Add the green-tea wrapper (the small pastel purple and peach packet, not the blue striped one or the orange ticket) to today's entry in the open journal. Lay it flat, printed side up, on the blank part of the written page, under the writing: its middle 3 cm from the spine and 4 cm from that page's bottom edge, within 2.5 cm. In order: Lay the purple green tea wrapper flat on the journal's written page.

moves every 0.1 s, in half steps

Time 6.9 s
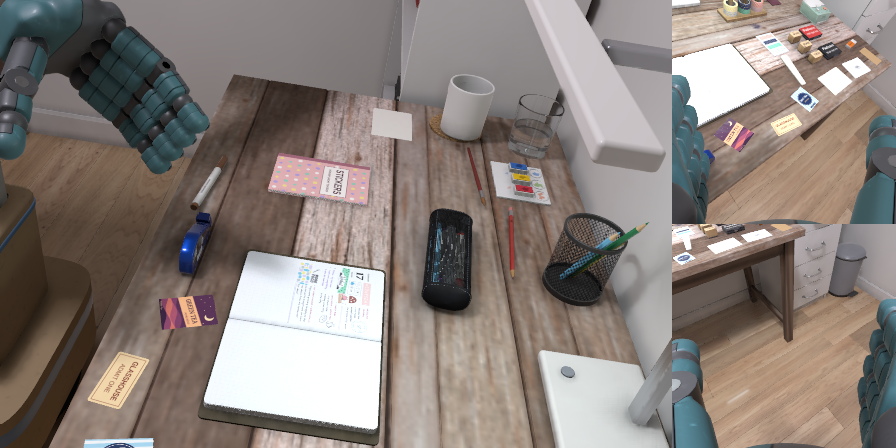C537 R321610357570543443436504424156t500404681i543593684m514593684r486593684l457593684e274597476 L452595406550549428432472433157t500597680i543407683m514407683r486407683l457407683e461558524

R499496501 L499496501t500499500i500501500m500501500r500501500l500501500
L501498501499496501500t500494500i500506500m500506500r500506500l500506500
L506498500497490506500t500488500i500512500m500512500r500512500l500512500
L510500498497484509500t500488500i500512500m500512500r500512500l500512500
L514500497496478513500t500489500i500511500m500511500r500511500l500511500
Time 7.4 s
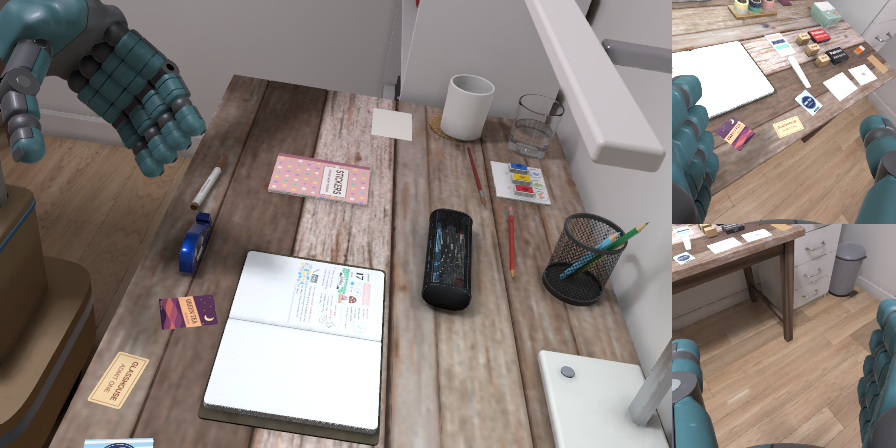C537 R321610357570543443436504424156t500404681i543593684m514593684r486593684l457593684e274597476 L454595405554550432439467427142t500586681i543418684m514418684r486418684l457418684e460561522

L515502495496474516500t500490499i500511500m500511500r500511500l500511500
L515502495495470517500t500490500i500511500m500511500r500511500l500511500
L513504495494468519500t500490500i500511500m500511500r500511500l500511500
L513504495494468519500t500490500i500511500m500511500r500511500l500511500
L513502495496468519500t500490500i500511500m500511500r500511500l500511500
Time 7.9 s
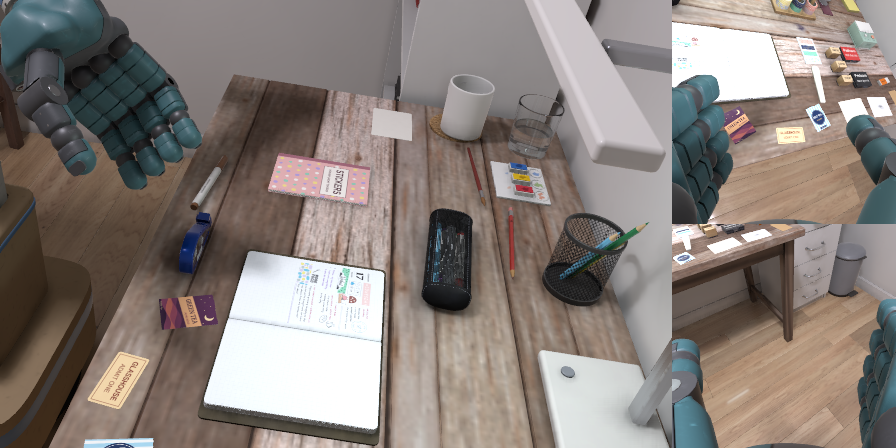C537 R321610357570543443436504424156t500404681i543593684m514593684r486593684l457593684e274597476 L458597403562557446469455416113t500573681i543434684m514434684r486434684l457434684e457568512

L513504498496468519500t500490500i500511500m500511500r500511500l500511500
L511504497494468519500t500490500i500511500m500511500r500511500l500511500
L511504497494468519500t500490500i500511500m500511500r500511500l500511500
L511502497496468519500t500490500i500511500m500511500r500511500l500511500
L511502497496468519500t500490500i500512500m500512500r500512500l500512500
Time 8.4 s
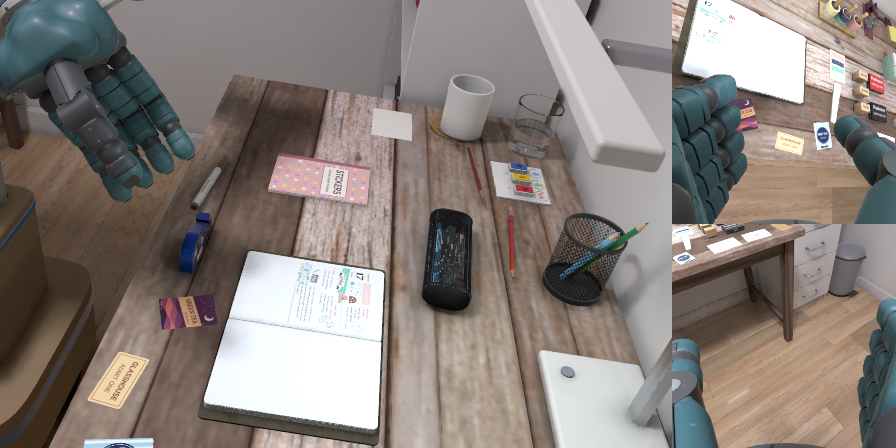C537 R321610357570543443436504424156t500404681i543593684m514593684r486593684l457593684e274597476 L462600402565566463504448414085t500561681i543450684m514450684r486450684l457450684e457570500

L511504497495468517500t500490500i500512500m500512500r500512500l500512500
L511504497494468519500t500489500i500512500m500512500r500512500l500512500
L510504498495468520500t500489500i500511500m500511500r500511500l500511500
L510504498495470520500t500489500i500506500m500506500r500506500l500506500
L510504498496470519500t500488499i500504499m500504499r500504499l500504499
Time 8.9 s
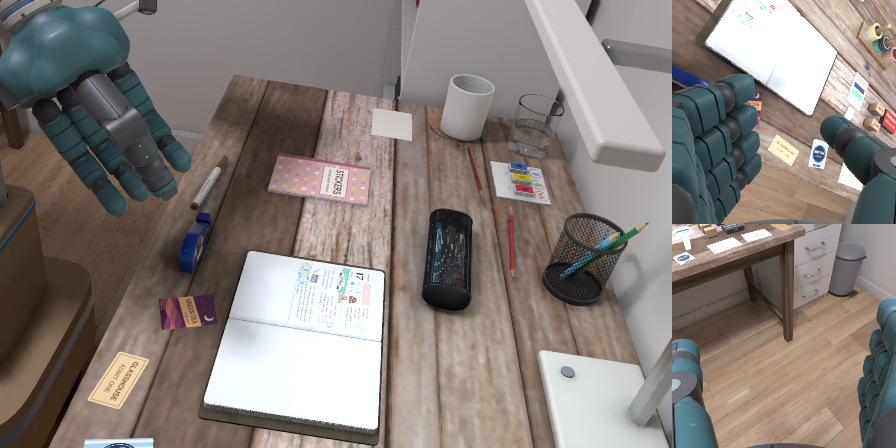C537 R321610357570543443436504424156t500404681i543593684m514593684r486593684l457593684e274597476 L465602401561576478538447424058t500548681i543464684m514464684r486464684l457464684e459567490

L510504498496468519500t500493499
L510504498494468519500t500493498i500504499m500504499r500504499l500504499
L510504498494468519500t500498500i500501500m500501500r500501500l500501500
L510504498494468519500t500495500
L510506498495470520500t500493499i500502500m500502500r500502500l500502500
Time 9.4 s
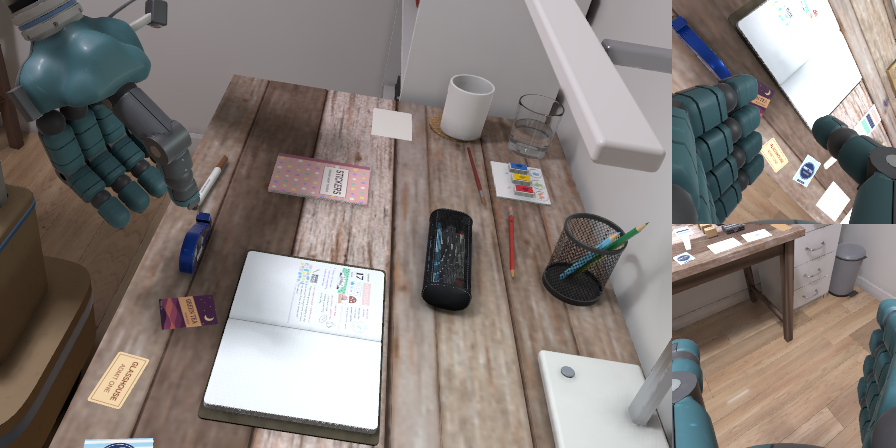C537 R321610357570543443436504424156t500404681i543593684m514593684r486593684l457593684e274597476 L468605400551585491567453443048t500540680i543467683m514467683r486467683l457467683e462561483

L510506498495470520500t500485497i500505499m500505499r500505499l500505499
L510506498494468519500t500499500i500499500m500499500r500499500l500499500
L510506498494468519500t500501501
L508508500495470520500
L510508501495470520500
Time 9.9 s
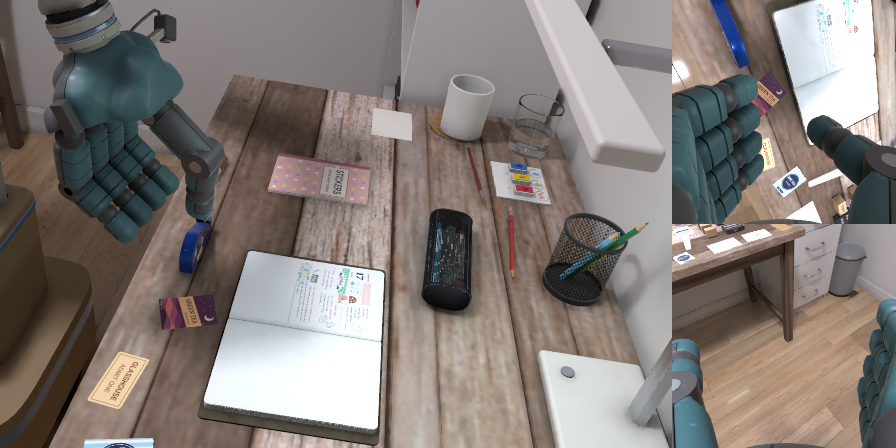C537 R321610357570543443436504424156t500404681i543593684m514593684r486593684l457593684e274597476 L471609399536593500588465468044t500536680i543467683m514467683r486467683l457467683e466554480

L510510498494468519500
L510510498494468519500
L508510500494468519500
L510510501494470519500
L510512501494470519500
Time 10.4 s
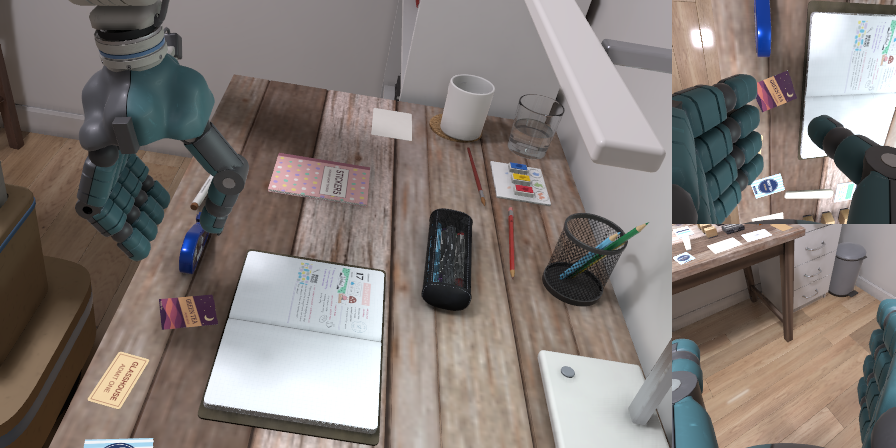C537 R321610357570543443436504424156t500404681i543593684m514593684r486593684l457593684e274597476 L473613399519598503598481498045t500537680i543466683m514466683r486466683l457466683e468549479

L510514501494468519500
L510516501494468519500
L510518501495472517500
L510518501495476514500
L507518501496482510500
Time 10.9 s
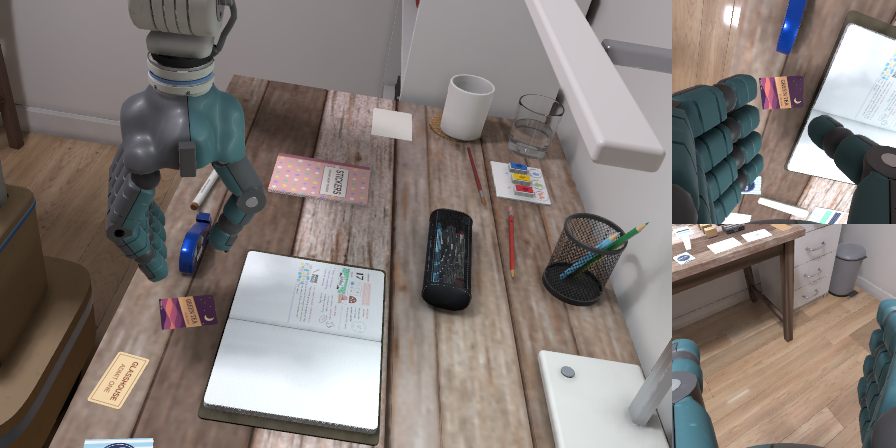C537 R321610357570543443436504424156t500404681i543593684m514593684r486593684l457593684e273597476 L476619398503600501597497525045t500537680i543466683m514466683r486466683l457466683e469547480

L504518501497490506500
L501514501
L500504503500498500500
hold
hold
hold
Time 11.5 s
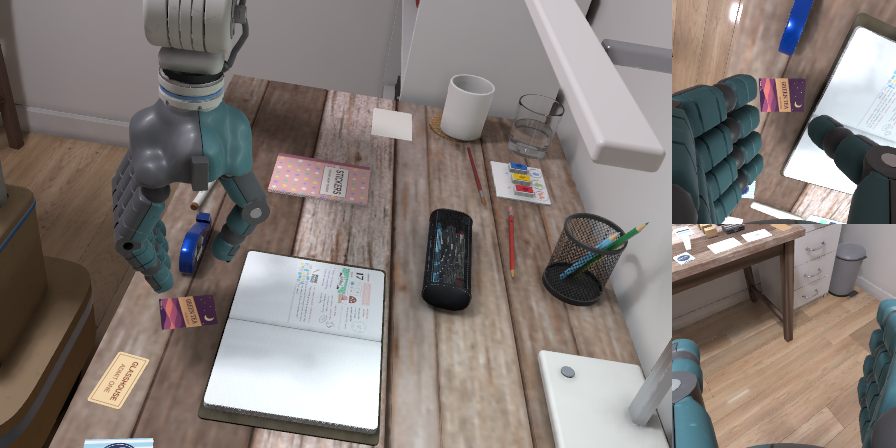C537 R321610357570543443436504424156t500404681i543593684m514593684r486593684l457593684e273597476 L477622398501600501596499528045t500537680i543466683m514466683r486466683l457466683e468549480

hold
hold
L499492504
L497490506
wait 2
L499496501
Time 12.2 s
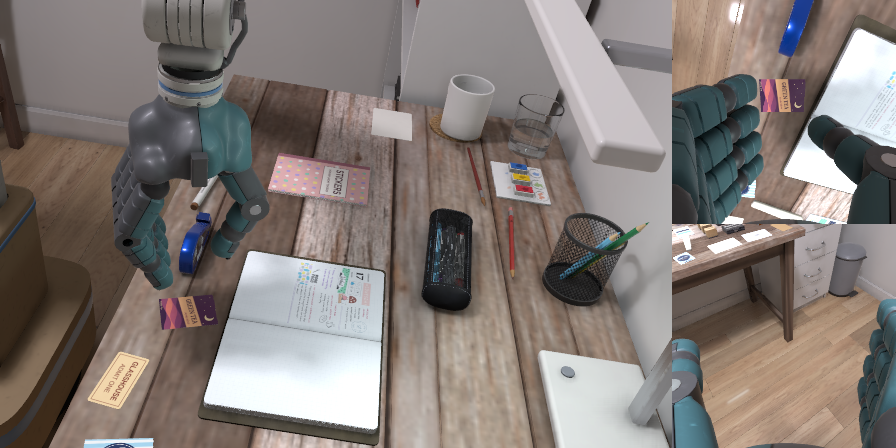C537 R321610357570543443436504424156t500404681i543593684m514593684r486593684l457593684e273597476 L477621398501600501596499528045t500537680i543466683m514466683r486466683l457466683e468548480

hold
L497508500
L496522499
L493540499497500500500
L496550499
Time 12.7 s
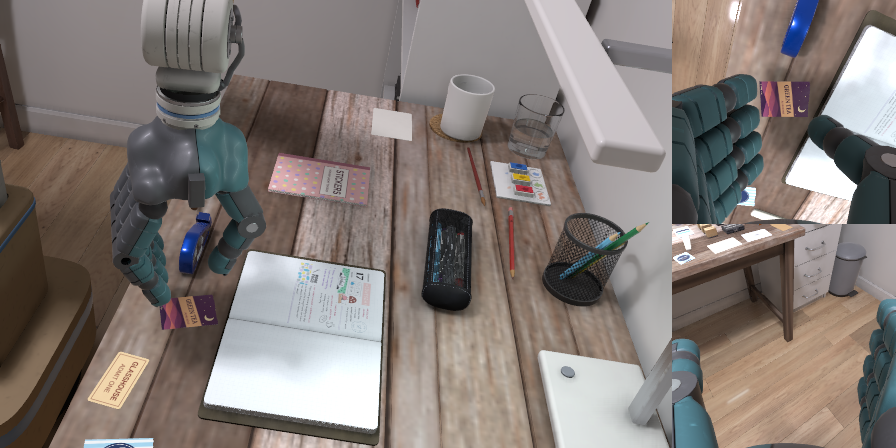C537 R321610357570543443436504424156t500404681i543593684m514593684r486593684l457593684e273597476 L476628397500600500596500528045t500537680i543466683m514466683r486466683l457466683e466553480

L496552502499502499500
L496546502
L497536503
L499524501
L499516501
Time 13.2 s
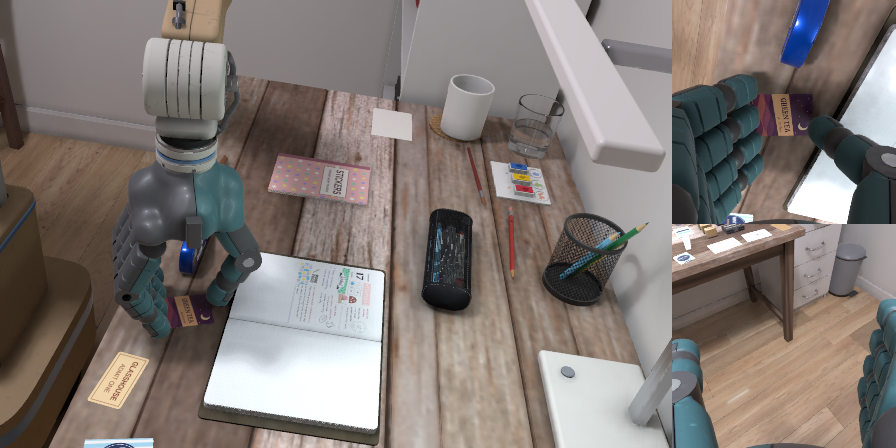C537 R321610357570543443436504424156t500404681i543593684m514593684r486593684l457593684e273597476 L476639397501600500596499527045t500537680i543466683m514466683r486466683l457466683e461561479

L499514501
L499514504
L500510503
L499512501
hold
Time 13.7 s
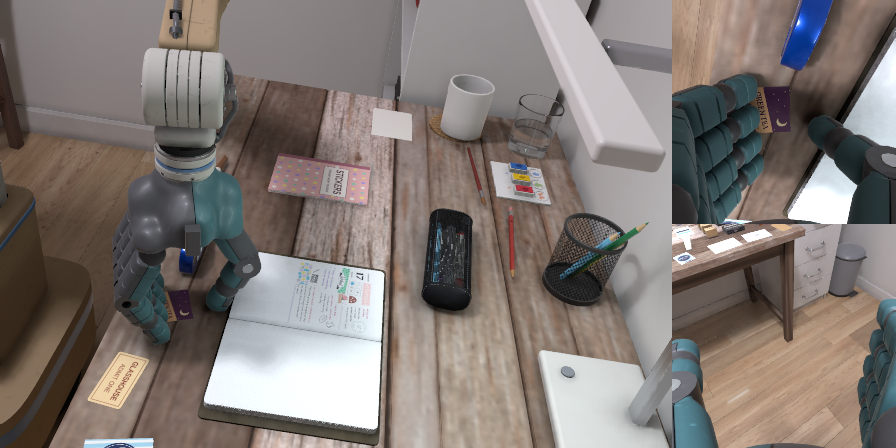C537 R321610357570543443436504424156t500404681i543593684m514593684r486593684l457593684e274597476 L476641397501600501596499527045t500537680i543466683m514466683r486466683l457466683e460563477

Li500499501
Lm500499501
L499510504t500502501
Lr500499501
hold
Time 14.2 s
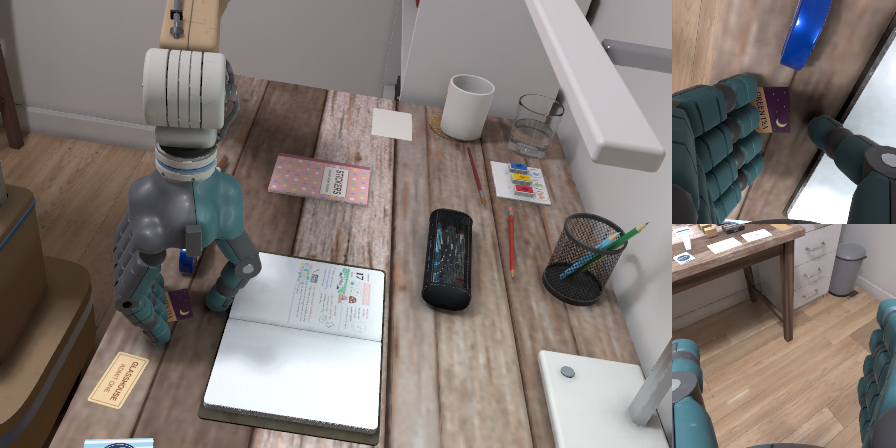C537 R321610357570543443436504424156t500404681i543593684m514593684r486593684l457593684e274597476 L476641397501600501596499527045t500537680i543466683m514466683r486466683l457466683e460563477

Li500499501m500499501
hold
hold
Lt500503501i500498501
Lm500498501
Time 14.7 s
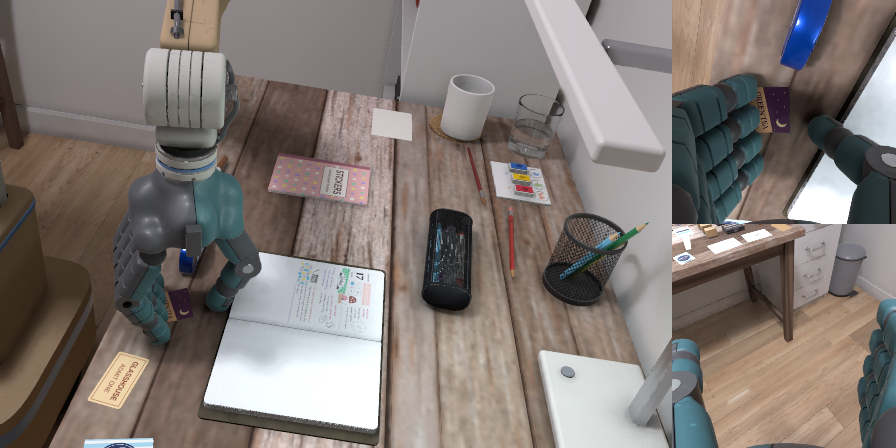C537 R321610357570543443436504424156t500404681i543593684m514593684r486593684l457593684e274597476 L476641397501600501596499527045t500537680i543466683m514466683r486466683l457466683e460563477

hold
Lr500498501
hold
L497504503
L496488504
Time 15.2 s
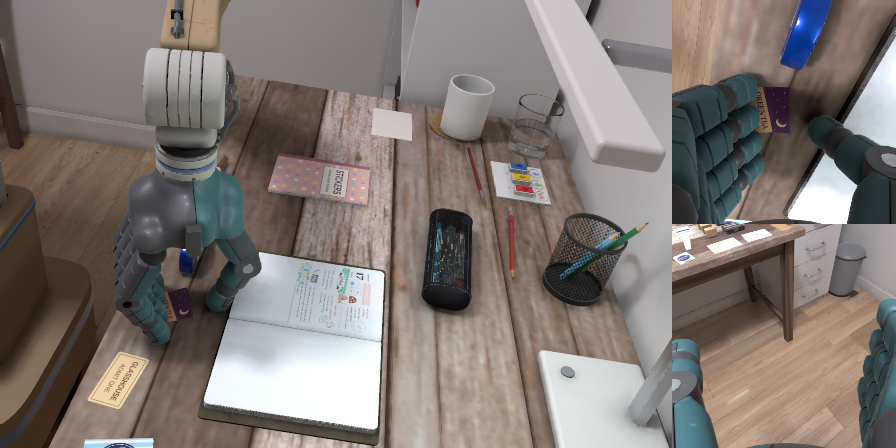C537 R321610357570543443436504424156t500404681i543593684m514593684r486593684l457593684e274597476 L476641397501600501596499527046t500537680i543466684m514466684r486466684l457466684e460563477

L490474505t500503501
L479466505497504500500t500501500i500499500r500499500
L466472507497506500500t500499500i500500499m500500499r500500499
L466492507
R497498503 L475508504500504500500
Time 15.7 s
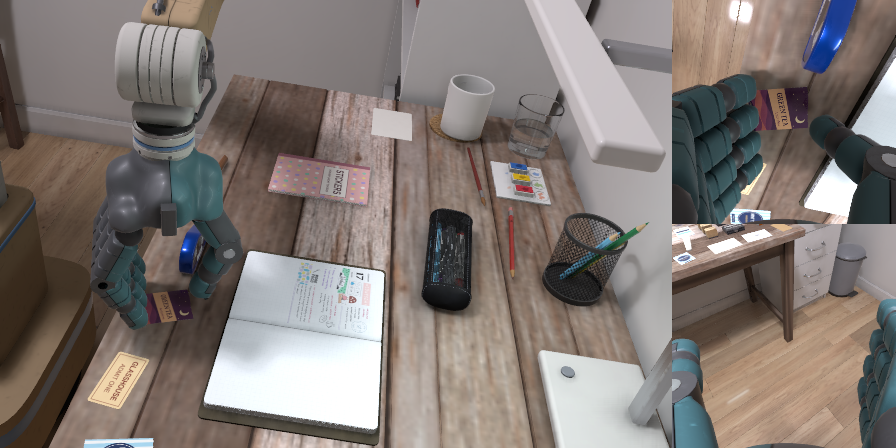C537 R321610357570543443436504424156t500404681i543593684m514593684r486593684l457593684e273597476 L470637398501600499597499524047t500538681i543465683m514465683r486465683l457465683e462561481

L485514502
L492514500
L497512503
L497512503
L500512503
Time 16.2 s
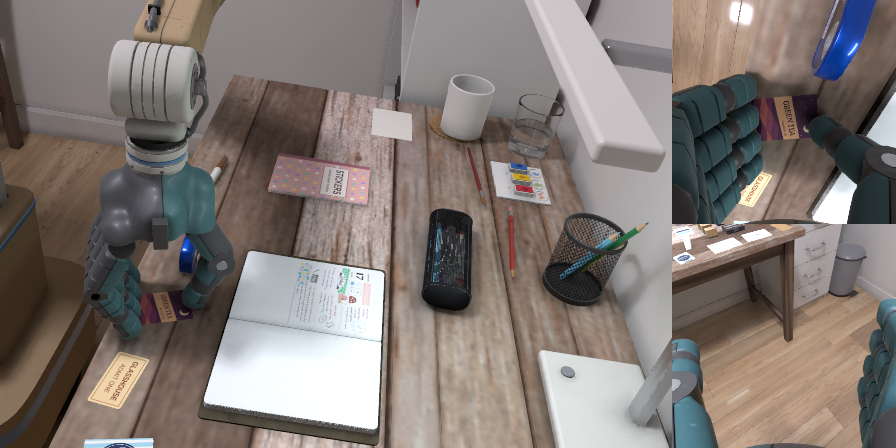C537 R321610357570543443436504424156t500404681i543593684m514593684r486593684l457593684e273597476 L468641398501600499597499523046t500538681i543466683m514466683r486466683l457466683e460564480

L497512503
L497512503
Li500500501
hold
hold
L497514503
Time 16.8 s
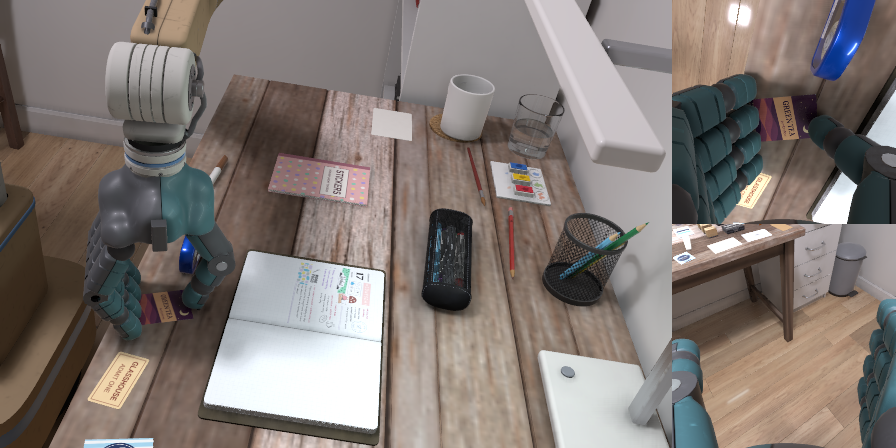C537 R321610357570543443436504424156t500404681i543593684m514593684r486593684l457593684e274597476 L468641398502600500597498523046t500537680i543466683m514466683r486466683l457466683e459565479

L497514503499500501500
hold
L497514503499500501500t500497500i500502501m500502501r500502501l500502501
Lt500495500i500507501m500507501r500507501l500507501
Li500504500m500504500r500504500l500504500
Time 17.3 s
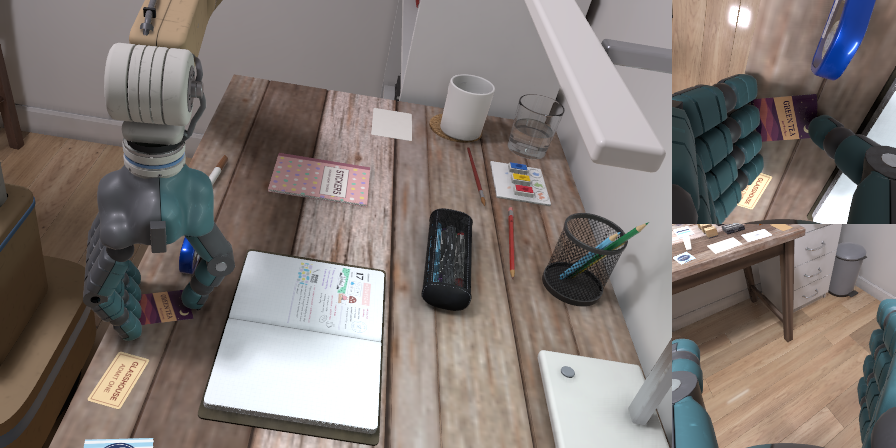C537 R321610357570543443436504424156t500404681i543593684m514593684r486593684l457593684e274597476 L468641398501600501597498523045t500537680i543467684m514467684r486467684l457467684e458565478

Li500505500m500505500r500505500l500505500
Lt500495500i500506500m500506500r500506500l500506500
Lt500495500
hold
Lt500495500
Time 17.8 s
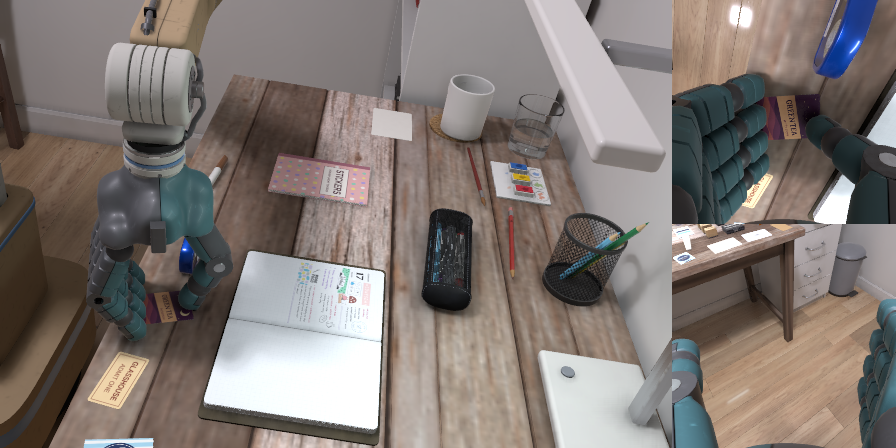C537 R321610357570543443436504424156t500404681i543593684m514593684r486593684l457593684e274597476 L468641397501600501597499523036t500535680i543473684m514473684r486473684l457473684e458565478

Lt500495500
Lt500495500
Lt500499500
Lt500494498i500503499m500503499r500503499l500503499
Lt500489496i500505498m500506498r500505498l500505498
Lt500486496i500507498m500507498r500507498l500507498
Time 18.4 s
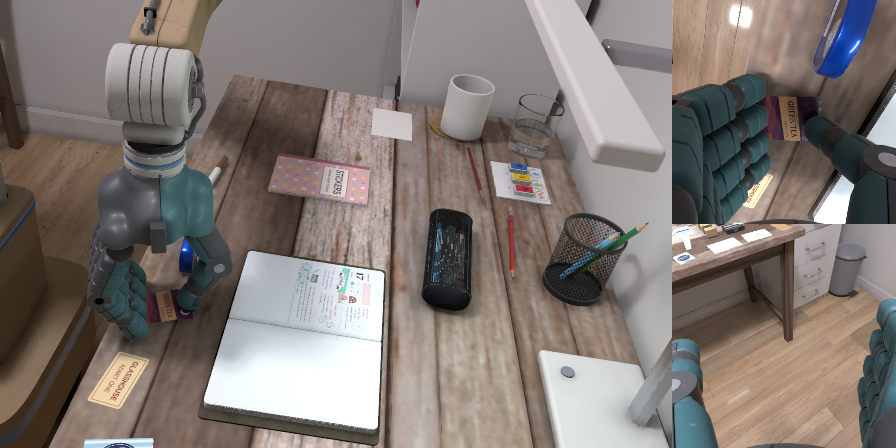C537 R321610357570543443436504424156t500404681i543593684m514593684r486593684l457593684e274597476 L468641397501600501597499523032t500532680i543474683m514474683r486474683l457474683e458565478

hold
Lt500492498i500504499m500504499r500504499l500504499
Lt500496500i500502500m500502500r500502500l500502500
Lt500502501i500499501m500499501r500499501l500499501
hold
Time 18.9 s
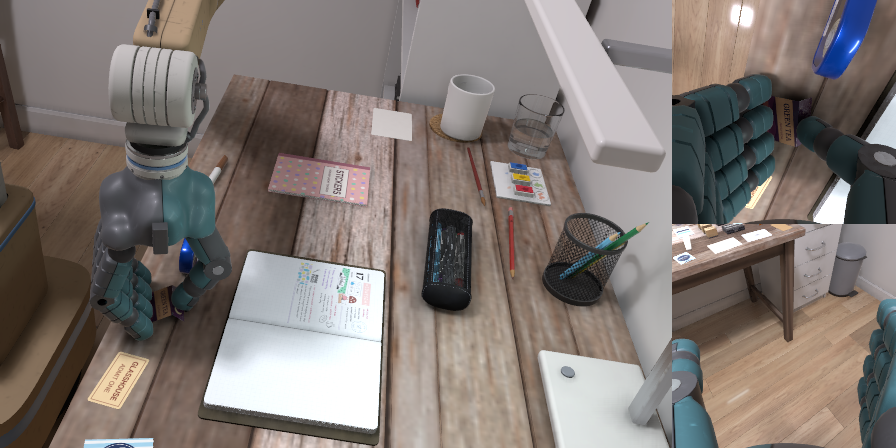C537 R321610357570543443436504424156t500404681i543593684m514593684r486593684l457593684e274597476 L468642397501600500597499523021t500526678i543479682m514479682r486479682l457479682e459565479

hold
hold
L499502507t500501501i500498501m500498501r500498501
L499492507t500503501i500496501m500495501r500496501l500496501
L497486506t500507502i500491501m500491501r500491501l500491501
L497484503t500510502i500488501m500488501r500488501l500488501
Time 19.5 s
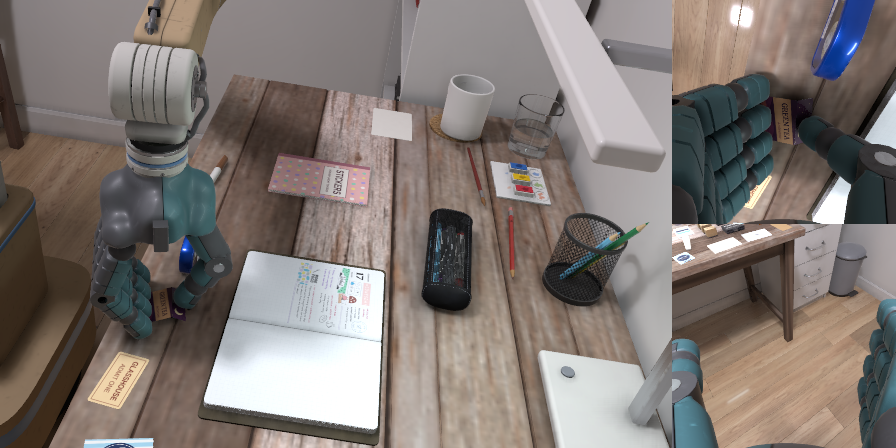C537 R321610357570543443436504424156t500404681i543593684m514593684r486593684l457593684e274598476 L468641398501600501597499523025t500528679i543477683m514477683r486477683l457477683e459564480

L497484503
L497488503
L499490501
L499490501t500502500
hold
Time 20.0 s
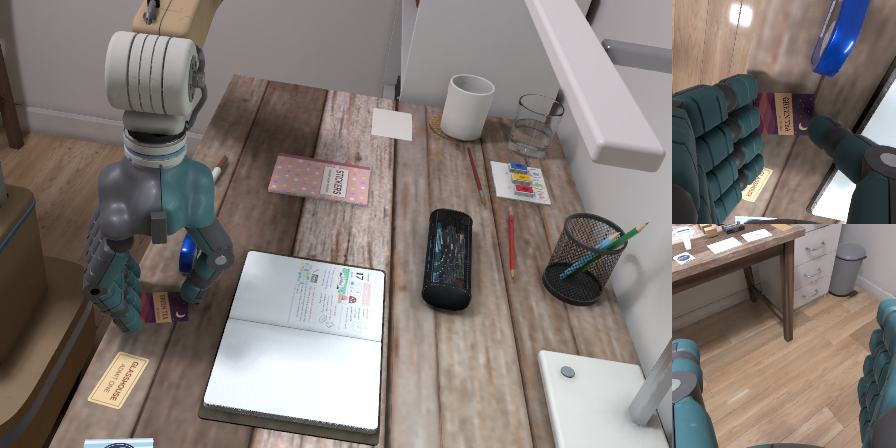C537 R321610357570543443436504424156t500404681i543593684m514593684r486593684l457593684e273598476 L468639398501600500597499523044t500536681i543466684m514466684r486466684l457466684e460563480

L499494504
hold
hold
L497498500501504501500
L497500500501508501500
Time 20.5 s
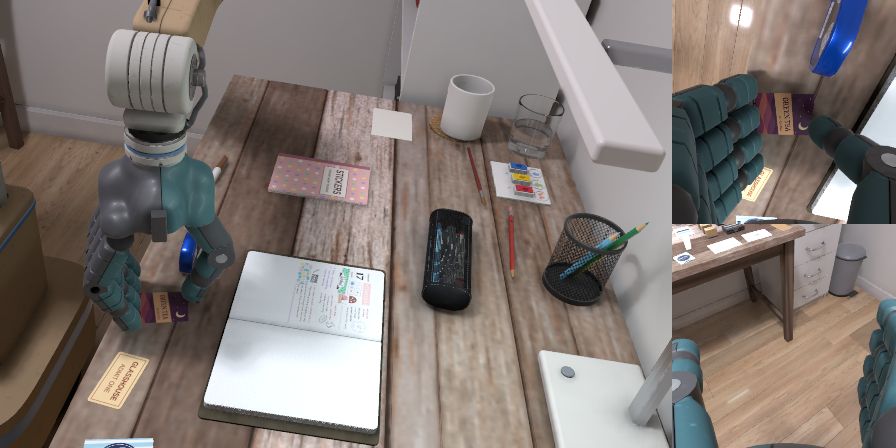C537 R321610357570543443436504424156t500404681i543593684m514593684r486593684l457593684e273597476 L468638398501600501598499522045t500537681i543466684m514466684r486466684l457466684e460563480

L497504500501508501500
L497508500
L496510502
L497514503
L500514503
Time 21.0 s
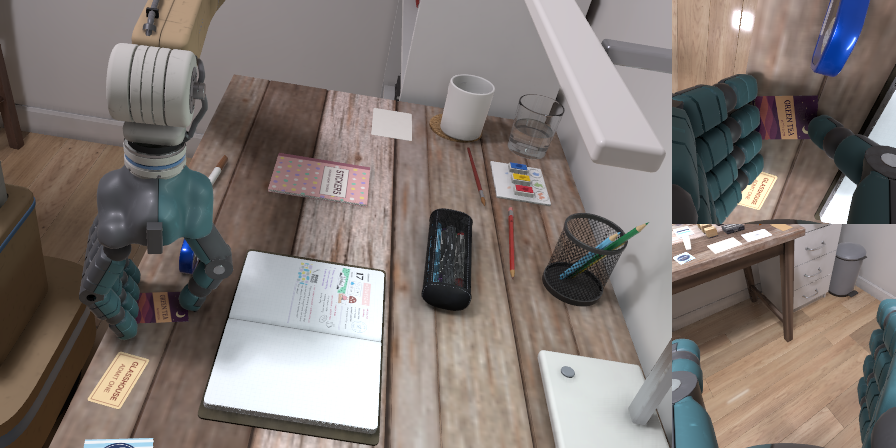C537 R321610357570543443436504424156t500404681i543593684m514593684r486593684l457593684e273597476 L468641397500600501598499518045t500537680i543466684m514466684r486466684l457466684e459565478

L500516503500500500500
L500518503
Lr500499500l500499500
Lt500502501i500499500m500499500
hold
hold
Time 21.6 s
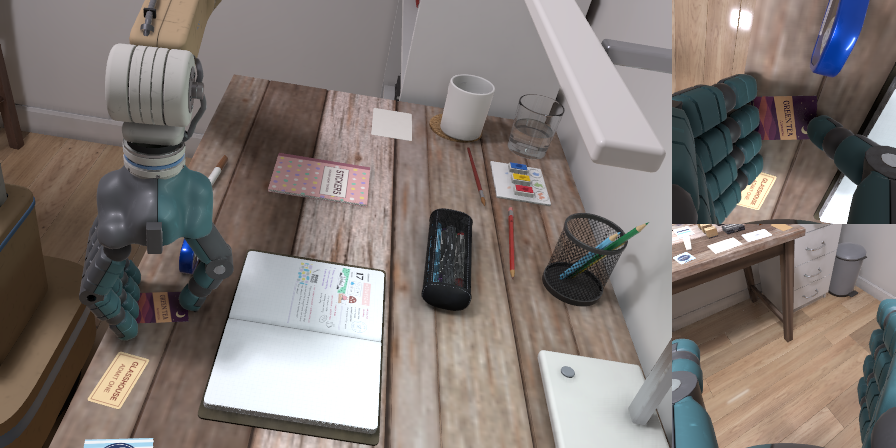C537 R321610357570543443436504424156t500404681i543593684m514593684r486593684l457593684e274597476 L468641397501600501598499518045t500536680i543466683m514466683r486466683l457466683e458565478

L497516503500500500500
Lt500503501
L497516503499500501500
Lt500499501i500502501m500502501r500502501l500502501
Lt500496500i500504500m500504500r500504500l500504500
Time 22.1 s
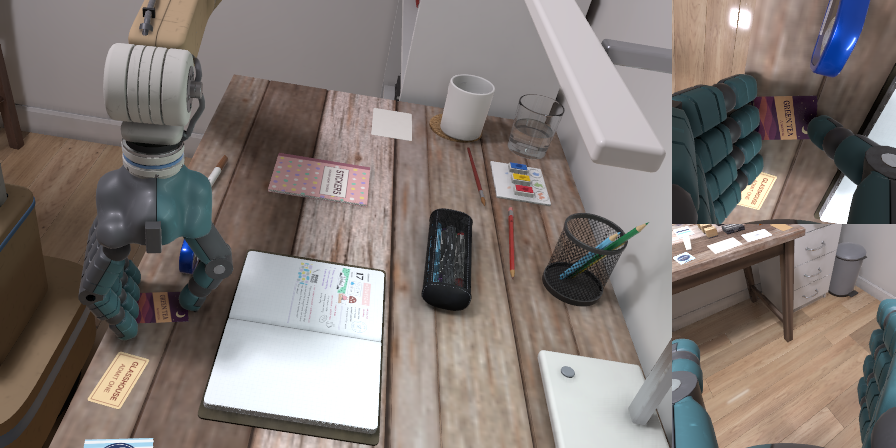C537 R321610357570543443436504424156t500404681i543593684m514593684r486593684l457593684e274597476 L468641397501600501598499518045t500536680i543466683m514466683r486466683l457466683e458566478

hold
L500516503i500505500m500505500r500505500l500505500
Li500505500m500505500r500505500l500505500
Lt500496500
Lt500501500i500505500m500505500r500505500l500505500
